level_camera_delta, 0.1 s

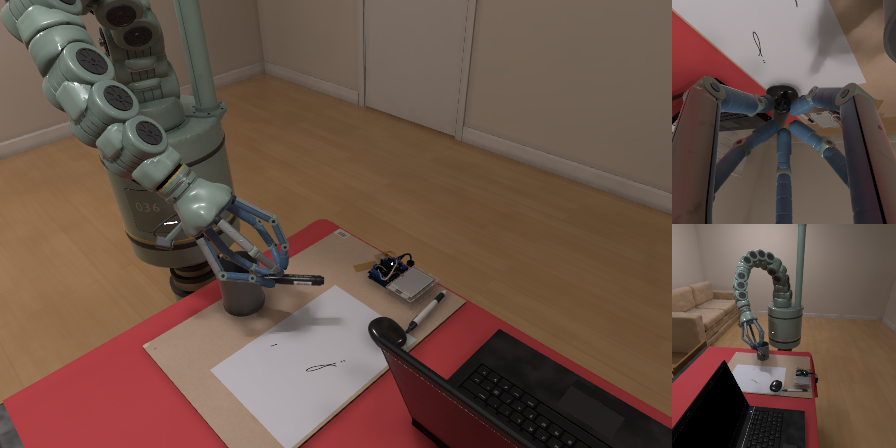R -120 539 641, 65 76 -9, 54 -37 75, 18, tips 0 -23 191, 17 -5 190, 7 9 188, -7 9 187, -11 -3 188. Camera 1452, -3 57 82, 100 4 0

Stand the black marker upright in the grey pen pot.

R493491505483494507485t500509498i492502497m500500500r500500500l500500500
